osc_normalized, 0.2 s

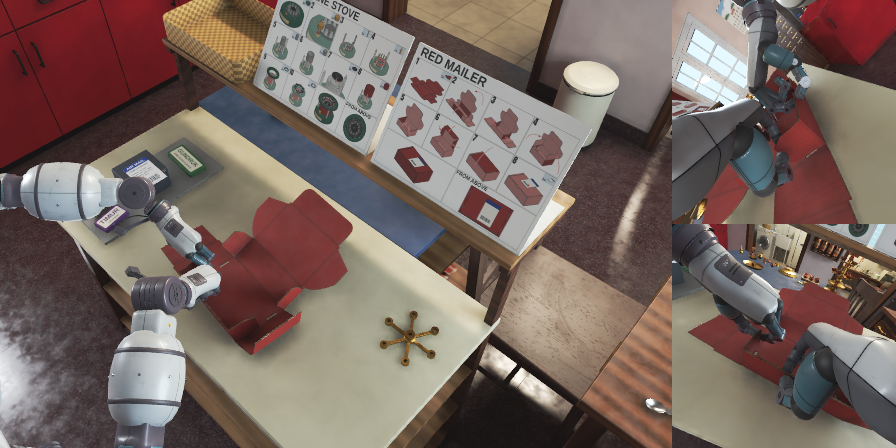R 547 27 49, 1 21 -98, 100 -1 1, 0, tips 24 48 133, 28 68 135, 9 55 79. L 629 106 43, 33 -26 -91, 4 97 -26, 0, tips 25 -46 132, 29 -68 136, 9 -56 78. Base. Camera 181 -788 1302, 47 45 -76, 69 -72 0

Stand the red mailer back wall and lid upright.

[0.000, 0.000, 0.000, 0.000, 0.000, 0.000, 1.00, 0.000, 0.000, 0.000, 0.000, 0.000, 0.000, 0.000, 0.000, 0.000, 0.030, 0.042, 0.214, 0.021, 0.112, 0.073, 0.83, -0.006, 0.048, 0.004, -0.013, -0.053, -0.001, 0.000, 0.006, 0.044, 0.000, 0.000, 0.000]
